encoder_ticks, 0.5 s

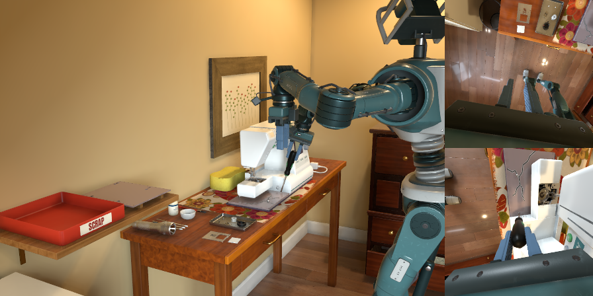R joints 76 36 -90 100 -120 78 147, 509 -138 948, 30 -3 -95, 94 19 29, 25. L joints 81 77 -69 123 95 -102 46, 357 328 1098, 0 0 -100, -1 -100 0, 23. Torso joints 474. Base. Camera -177 1588 1382, 50 -84 -21, -86 -51 -2
2911,2455,1020,3190,685,2939,3722,25,2970,2921,1268,3446,3130,890,2570,23,474,0,0,2048

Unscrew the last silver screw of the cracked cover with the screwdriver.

2897,2453,1029,3184,675,2938,3783,0,2970,2920,1268,3445,3130,890,2570,23,474,0,0,2048
